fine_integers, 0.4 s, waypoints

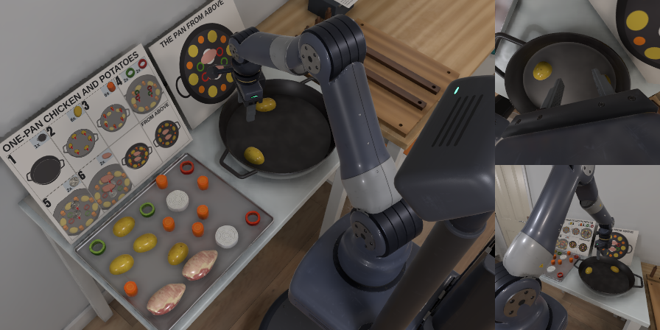R 545 -130 954, 1 0 -100, 87 -49 1, 57. Base. Camera -67 578 2072, 36 -43 -83, -75 -66 1
54523,-12965,95388,27067,15825,63,5712,0,0,0

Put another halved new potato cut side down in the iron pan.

52751,1546,95357,26433,16902,87,5712,4,8,-1
